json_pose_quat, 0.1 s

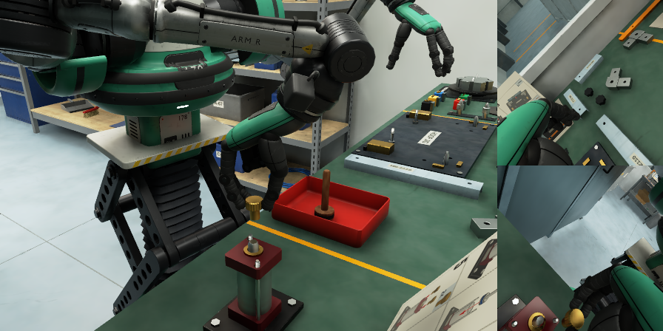R 411 -119 174, 1 2 -100, -90 -43 -2, 18, tips 15 29 124, 24 63 125, 6 60 125, -10 43 56, -22 42 51. L 316 447 258, 1 0 -100, -100 0 -1, 96, tips 15 12 123, 21 -106 124, 4 -106 125, -12 -107 122, -28 -104 102. Base. Camera 777 -443 435, -69 60 -40, 66 75 -2
{"right": {"position": [0.411, -0.119, 0.174], "rotation": [0.009, -0.845, 0.535, 0.001], "gripper": 0.018, "thumb": [0.015, 0.029, 0.124], "index": [0.024, 0.063, 0.125], "middle": [0.006, 0.060, 0.125], "ring": [-0.010, 0.043, 0.056], "little": [-0.022, 0.042, 0.051]}, "left": {"position": [0.316, 0.447, 0.258], "rotation": [0.003, -0.706, 0.708, -0.001], "gripper": 0.096, "thumb": [0.015, 0.012, 0.123], "index": [0.021, -0.106, 0.124], "middle": [0.004, -0.106, 0.125], "ring": [-0.012, -0.107, 0.122], "little": [-0.028, -0.104, 0.102]}, "base": [0.000, 0.000, 0.000]}

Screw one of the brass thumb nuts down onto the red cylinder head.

{"right": {"position": [0.410, -0.126, 0.172], "rotation": [0.003, -0.906, 0.424, 0.001], "gripper": 0.003, "thumb": [0.016, 0.039, 0.121], "index": [0.023, 0.058, 0.123], "middle": [0.006, 0.055, 0.123], "little": [-0.021, 0.041, 0.051]}, "left": {"position": [0.315, 0.447, 0.258]}}
